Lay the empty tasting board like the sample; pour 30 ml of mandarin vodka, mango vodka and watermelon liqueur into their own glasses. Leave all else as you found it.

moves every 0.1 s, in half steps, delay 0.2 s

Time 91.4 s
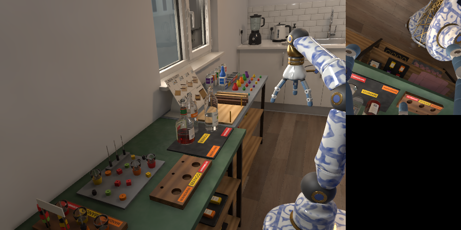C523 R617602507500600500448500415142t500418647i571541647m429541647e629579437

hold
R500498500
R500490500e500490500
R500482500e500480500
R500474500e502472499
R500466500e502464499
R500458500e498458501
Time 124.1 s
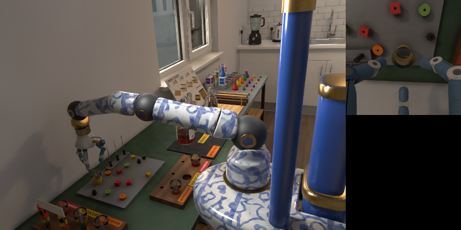C523 R396649483500600500417500444061t500461647i533519647m467520646e470577452

R504544499
R502538499
R500530500
R500520500
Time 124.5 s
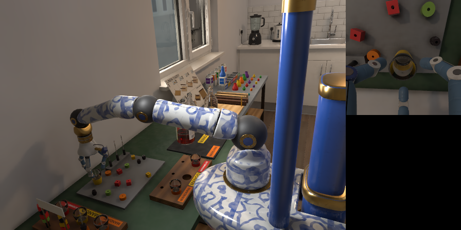C523 R397658483500600500417500444061t500461647i533519647m467520646e470578451

R501514502
R500508500
hold
hold
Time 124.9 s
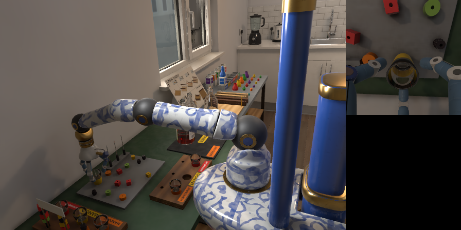C523 R397663483500600500417500444061t500461647i533519647m467520646e469581451

hold
Rt500505500i496497500m504497500
hold
Rt500505500i495497500
Rt500505500i495498500m504498500
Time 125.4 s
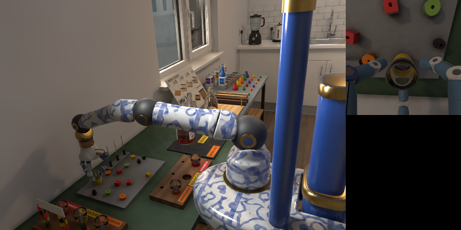C523 R397663482500600500417500444057t500464647i532518647m468518646e469581451

Rt500505500i495498500m504498500
Rt500505500i495498500m504498500
Rt500505500i496497500m504498500
Rt500499500i500499500m504498500
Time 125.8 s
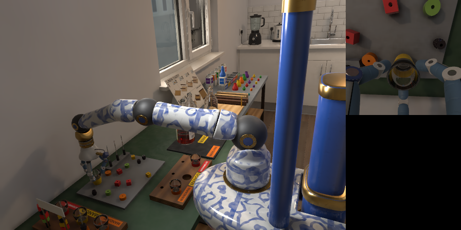C523 R397663482500600500417500444045t500470647i526516647m473516646e469581451

Rt500499500
Rt500503499i496497499
Rt500508498i491495497m505497498
Rt500512496i487493495m508495496
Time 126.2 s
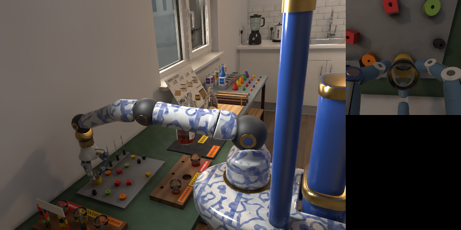C523 R397663482500600500417500444043t500469647i526515647m476514647e469581451

R506486500m510494496
R516464499t500510497i488492495
R542458498e517416477
R575470497
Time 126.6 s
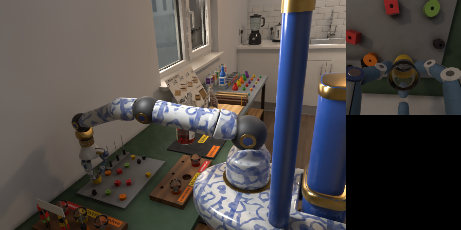C523 R398661482500600500417500444040t500472646i524515647m476514646e470579451

R599480493500502500500
R609488492
R609492490
R609494490
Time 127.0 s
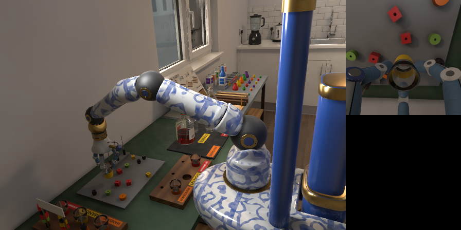C523 R415655482499600500417499445040t500472647i524515647m476514646e476556446

R609494490
R609494492
R607494492
R607494492e551454493
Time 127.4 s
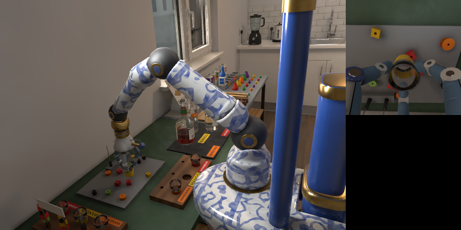C523 R438653480499600501417499445040t500472647i524515647m476514646e488539444

R607494492e551458493
R607494490e554462498
R607494490e557466499
R607494492i489491495m510494496e556468497
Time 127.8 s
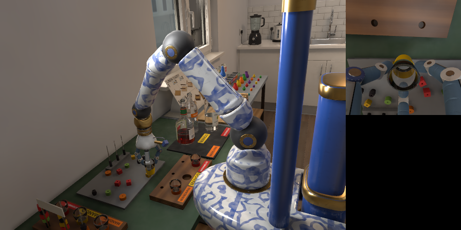C523 R462652478499600501417500445040t500472647i524515647m476514646e501528443

R607494492497500499500e556470497
R605494491e557474499
R590500492
R564510495
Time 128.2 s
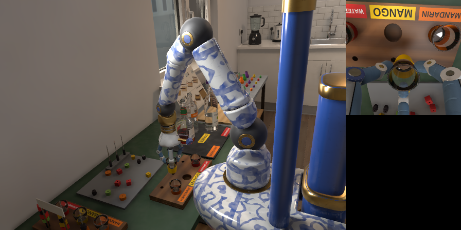C523 R486651476499600500417499444040t500472647i524515647m476514646e514520443

R535514498
R515508499
hold
hold
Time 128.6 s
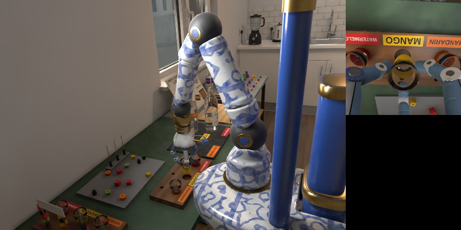C523 R498652476499600500417499444040t500472647i524515647m476514646e521518444

hold
R499516503
R498534505
R498540505
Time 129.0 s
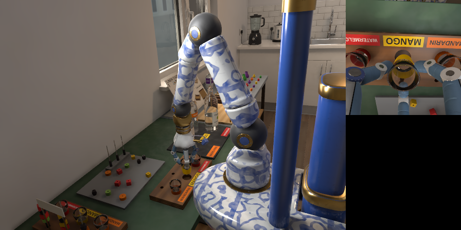C523 R498653476500600500417499444040t500472647i524515647m476514646e521518444

R501536502
R500528500
R500518500
hold
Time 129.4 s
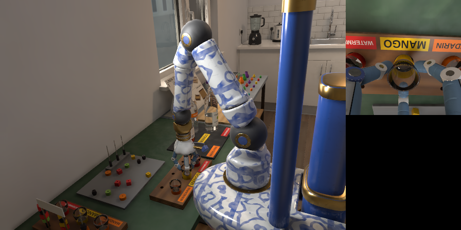C523 R498661476500600500417500445040t500472647i524515647m476514646e515522451

R500500500
hold
hold
Rt500507497i492493497m507495497
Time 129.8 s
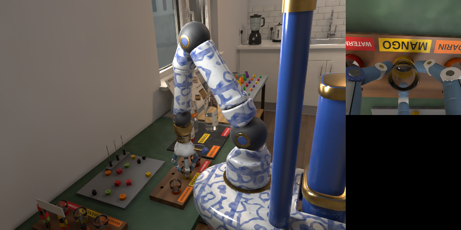C523 R498663476500600500417499445040t500472647i524515646m477514646e513524453

Rt500502499i497498499m502498499
Rt500499500i501500500m499500500
Rt500499500i501501500m499501500
Rt500498500i501501500m499501500
Rt500498500i502501500m498501500
Rt500494500i505502500m495503500
Rt500493500i507503500m493504500
hold
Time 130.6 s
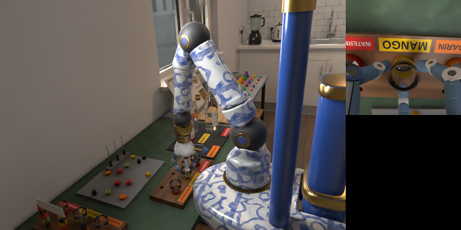C523 R498663476500600500417499445046t500469647i527516647m474515646e513524453

hold
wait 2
R500498500
R500494500
R500488500
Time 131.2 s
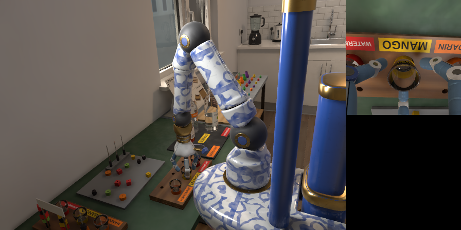C523 R498663476500600500417499444060t500462647i533519647m468519646e513524453

R498468501
R491450505
R461448522
R431458539502502499500
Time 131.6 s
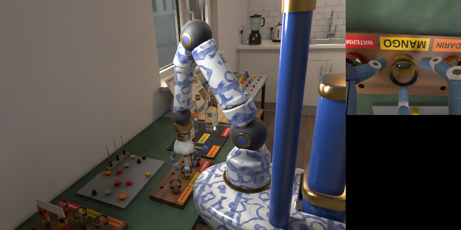C523 R498659476500600500417499445060t500462647i533519647m468519646e515521450

R415470549503502501500
R411476550501502502500
R411476550501502502500e456524509
R411478550503502503500e456526509
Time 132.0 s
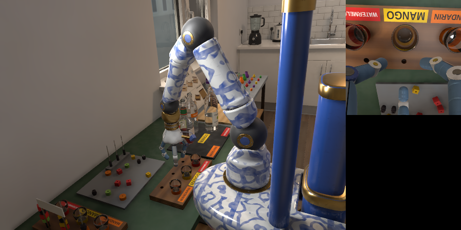C523 R484650484499600501416500445060t500462647i533519647m468519646e514521446

R411478550e458528514
R411478550501502504500e460532518
R411478550501502504500e460536520
R411478550e459540523
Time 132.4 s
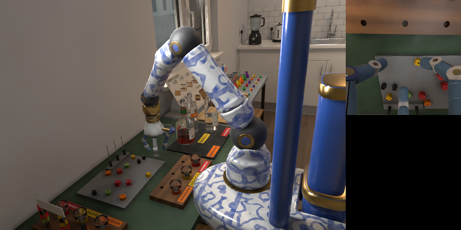C523 R464645494499600501416500446060t500462647i533519647m467519646e504527448

R411478550503502503500e460544525
R411478550e460550525
R413478549501502504500e459558529
R410478551502502506500
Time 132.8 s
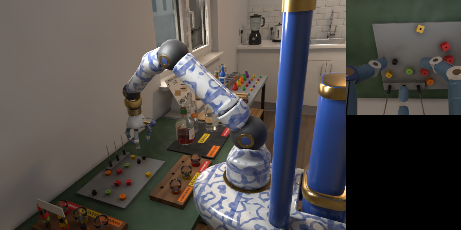C523 R444640505497600502415499448060t500462647i533519647m467519646e495536453

R408482553
R413488549503500503500
R429504540
R448518527503502503500
